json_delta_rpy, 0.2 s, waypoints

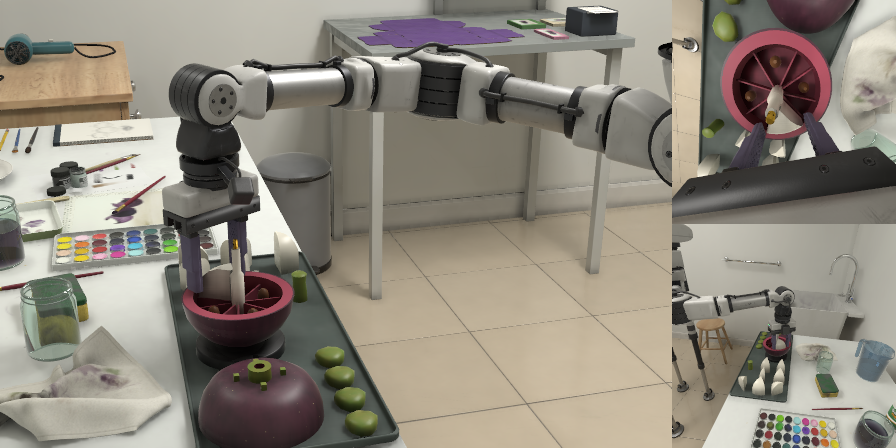R 821 -9 92, 0 0 -100, 73 68 0, 55. Camera 694 1032 568, -2 -93 -37, -100 2 -1

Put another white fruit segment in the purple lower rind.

{"arm": {"position": {"x": 0.0, "y": 0.0, "z": 20.0}, "rotation": {"roll": -0.4, "pitch": 0.0, "yaw": -0.6}}}
